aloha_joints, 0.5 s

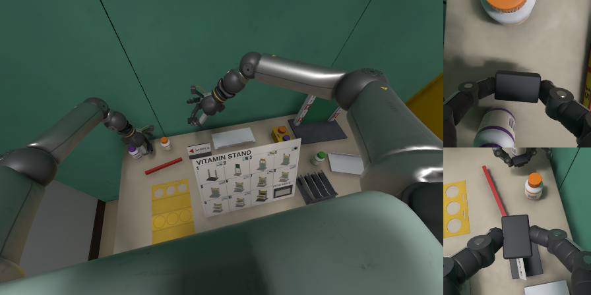R joints 77 36 -86 87 -49 13 149, 610 -8 264, 9 69 -72, 99 -12 0, 18, tips 0 -20 143, 23 89 140, 0 17 146, -23 81 144. L joints 64 27 -75 46 -69 -8 109, 651 241 68, 6 -19 -98, -99 -13 -3, 34, tips 0 26 144, 23 -78 145, 0 -25 146, -23 -78 145. Torso joints 923. Base. Camera 126 -15 785, 52 -12 -84, -23 -97 0
[1.114, 0.467, -1.307, 0.795, -1.205, -0.143, 1.910, 0.27, 0.000, 0.026, 0.144, 0.023, -0.078, 0.145, 0.000, -0.025, 0.146, -0.023, -0.078, 0.145, 1.342, 0.620, -1.497, 1.519, -0.852, 0.230, 2.593, 0.15, 0.000, -0.020, 0.143, 0.023, 0.089, 0.140, 0.000, 0.017, 0.146, -0.023, 0.081, 0.144, 0.923, 0.000, 0.000, 0.000]

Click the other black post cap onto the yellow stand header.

[1.152, 0.616, -1.316, 1.154, -1.278, -0.179, 1.763, 0.15, 0.000, 0.008, 0.138, 0.023, -0.078, 0.145, 0.000, 0.005, 0.134, -0.023, -0.078, 0.145, 1.456, 0.845, -1.480, 1.581, -0.968, 0.406, 2.529, 0.03, 0.000, 0.015, 0.124, 0.023, 0.090, 0.140, 0.000, -0.033, 0.106, -0.023, 0.081, 0.144, 0.922, 0.000, 0.000, 0.000]
